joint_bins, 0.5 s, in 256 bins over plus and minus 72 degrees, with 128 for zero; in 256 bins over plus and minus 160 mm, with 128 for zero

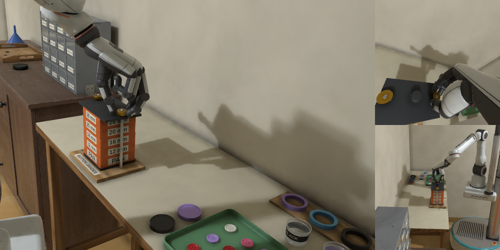R joints -62 0 112 -62 75 73, 402 375 995, 0 1 -100, 97 -25 0, 18, tips 21 47 175, 34 84 178, 8 89 178, -14 59 81, -31 58 74. Torso joints 432. Base. Camera 179 -520 1331, 40 84 -38, 92 -39 9

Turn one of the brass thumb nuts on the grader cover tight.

128 128 127 128 129 128 36 124 105 136 131 139 132 129 143 134 127 128 127 128 128 128 128 128 128 128
